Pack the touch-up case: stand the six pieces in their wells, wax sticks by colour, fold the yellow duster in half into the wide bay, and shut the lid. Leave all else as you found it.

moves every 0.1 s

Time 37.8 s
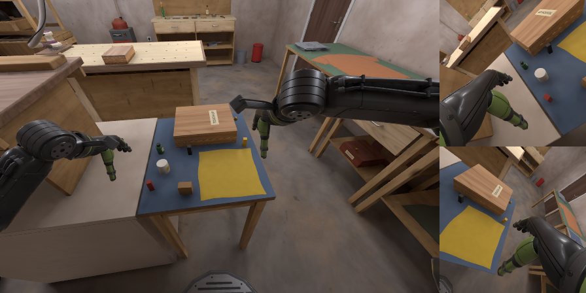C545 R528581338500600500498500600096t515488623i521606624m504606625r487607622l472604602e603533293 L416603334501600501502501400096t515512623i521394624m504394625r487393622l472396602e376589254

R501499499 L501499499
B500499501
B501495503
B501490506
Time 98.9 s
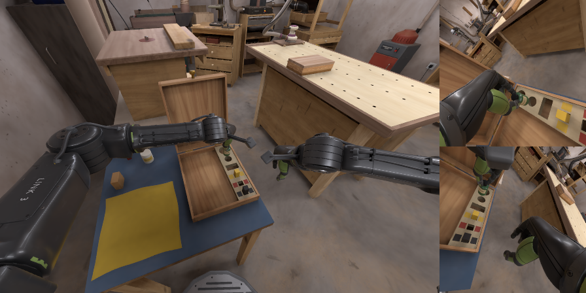C545 R546610330501600499498501600020t515522624i515572626m506543574r490540566l478540559e618559278 L506614364497599516464514408005t515467624i516439625m507455563r490457556l478458550e424562308

L507515499
L501508499
hold
hold
hold
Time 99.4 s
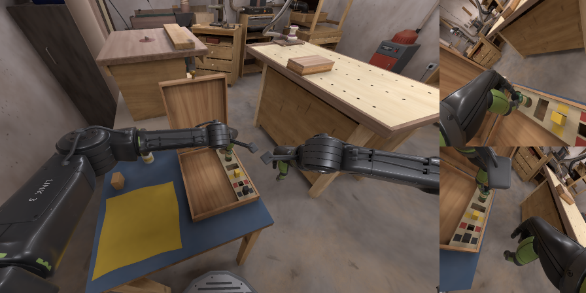C545 R546610330501600499498501600020t515522624i515572626m506543574r490540566l478540559e618559278 L508618364498599516464514408005t515467624i516439625m507455563r490457556l478458550e427565309

hold
hold
R499499499 L498498499t502489497
L497498499
hold
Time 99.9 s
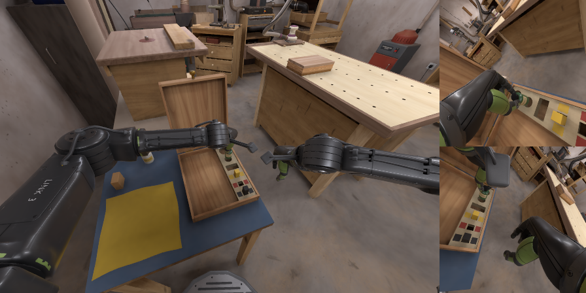C545 R546610330501600499498501600020t515522624i515572626m506543574r490540566l478540559e618559278 L507618364498599516465514408005t516467624i516439625m507455563r490457556l478458550e426565309

L499499499
hold
L500500499
L500504499501500501500
L500507498502499501500
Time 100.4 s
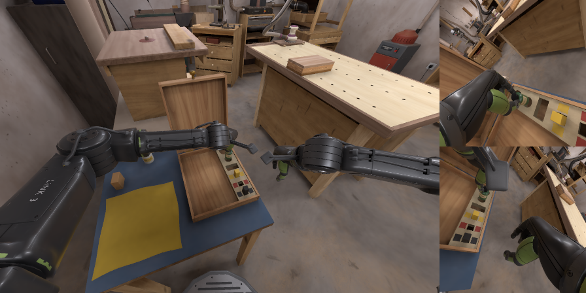C545 R546610330501600499498501600020t515522624i515572626m506543574r490540566l478540559e618559278 L507620364497598517464515408005t516467624i516439625m507455563r490457556l478458550e427565309

L500507498502499501500
L500505499
L499503499
L499502498
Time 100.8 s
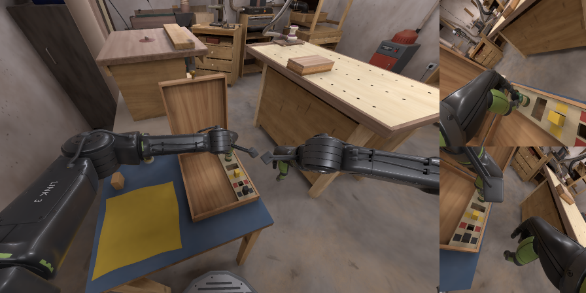C545 R546610330501600499498501600020t515522624i515572626m506543574r490540566l478540559e618559278 L507622364496598519465516408005t516467624i516439625m507455563r490457556l478458550e428567308

L499500496
L500500495
L499501497498500499500
L499502501495500499500
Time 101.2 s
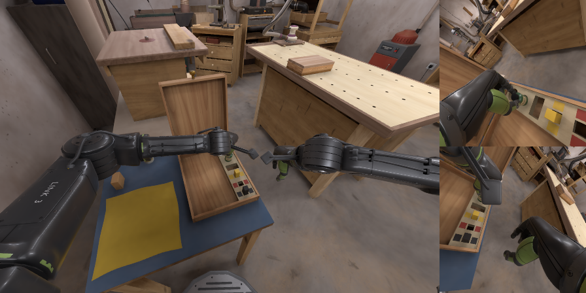C545 R546610330501600499498501600020t515522624i515572626m506543574r490540566l478540559e618559278 L508623363497599516465514407005t516467624i516439625m507455563r490457556l478458550e427568308

L498503504493500499500
L498503504492500499500
L498503504492500499500
L499504504493500498500
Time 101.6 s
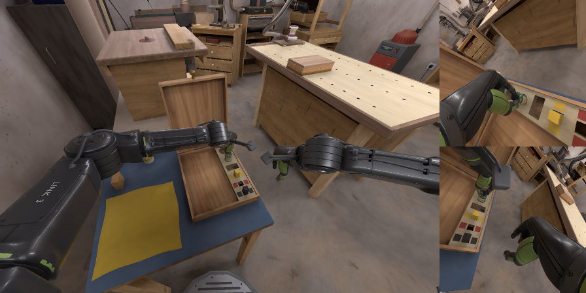C545 R546610330501600499498501600020t515522624i515572626m506543574r490540566l478540559e618559278 L507625365498600505465504406005t516467624i516439625m507455563r490457556l478458550e429567309

L499505503496500499500
L498505502498500499500e503499501
L498503501e502499501
hold
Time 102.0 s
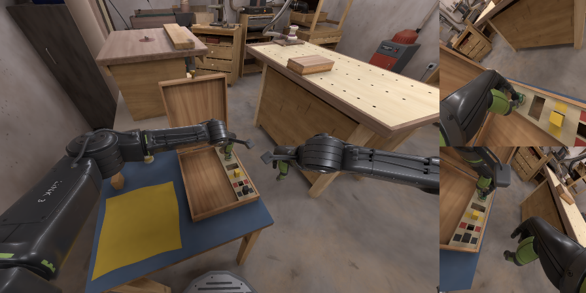C545 R546610330501600499498501600020t515522624i515572626m506543574r490540566l478540559e618559278 L507627366499600502465501406005t516467624i516439625m507455563r490457556l478458550e430567309

hold
L499498499500500500500
hold
Lt501491498i501508498
L500500498t500497499i500503499
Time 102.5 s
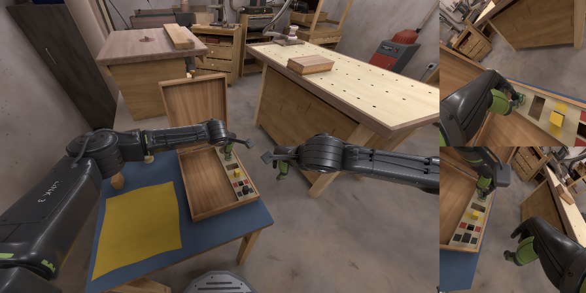C545 R546610330501600499498501600020t515522624i515572626m506543574r490540566l478540559e618559278 L507627366499600502465501406005t516467625i516439625m507455563r490457556l478458550e430567309

Lt500501500i500499500
L499499499t500503500i500497500
L499498499t500505500i500495500
L499496499t500518500i500483500m500502503r500502504l501502504
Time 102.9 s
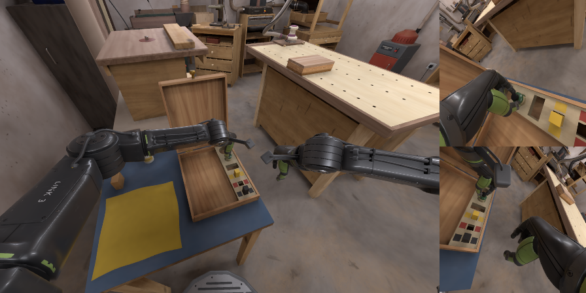C545 R546610330501600499498501600020t515522624i515572626m506543574r490540566l478540559e618559278 L507627366499600502465501406011t516471625i515434625m507455563r490457556l478458551e430567309

L499493499t500522500i500480500m500501507r500501504l500501503
L497486499t500517500m499501509r500502507l501502506
L492480497r500500504l500501503
L478478493500498500500m500500504r500500504
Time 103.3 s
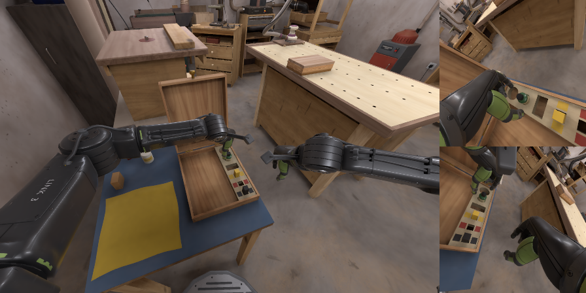C545 R546610330501600499498501600020t515522624i515572626m506543574r490540566l478540559e618559278 L505620365499600502465501406039t515491625i515416625m506457572r490459563l478460556e428565309

L464481488499497500500m500500502r500500502l500500502
L453487485499495500500m500500502r500500502e459490489
L448493483499493500500
L447497483499492500500r500501501l501500502
